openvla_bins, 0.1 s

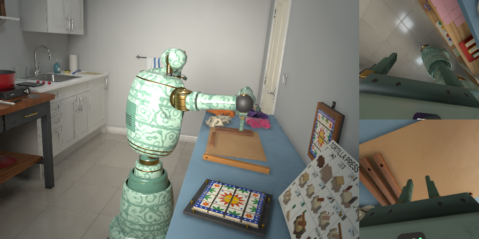R 375 51 1745, -7 96 26, -22 24 -95, 33. L -32 -175 2158, -7 96 27, 44 27 -86, 110. Base. Camera 569, 7 -96 -26

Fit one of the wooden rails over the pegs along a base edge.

132 124 146 129 127 128 76 128 128 128 128 128 128 255 128 128 128
